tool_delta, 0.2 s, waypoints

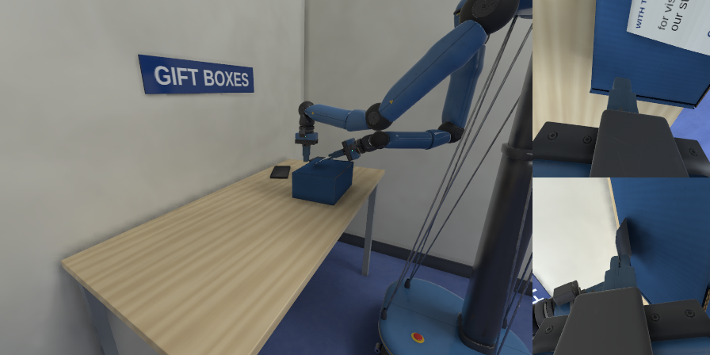R 307 283 1170, -78 40 49, 33 92 -22, 0. L 178 284 1133, 0 100 0, 85 0 -53, 0. Base. Camera 471, -1 31 95, 100 4 0

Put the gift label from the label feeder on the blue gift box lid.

R500509498501500500504 L500500500 B500500500
